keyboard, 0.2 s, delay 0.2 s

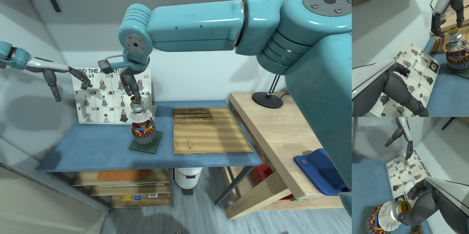R -151 226 365, 0 100 0, -62 0 79, 51, tips 16 12 124, 21 77 125, 4 77 125. L -402 235 415, 15 99 -2, -57 7 -82, 96, tips 15 12 123, 21 -106 124, 4 -106 125. Base. Head -12 42. Camera 1302, 0 67 74, 100 0 0

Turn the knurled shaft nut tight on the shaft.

R> d2 f1 s4 x12 thumb 0 10 -1 index -1 -3 0 middle -1 -1 0
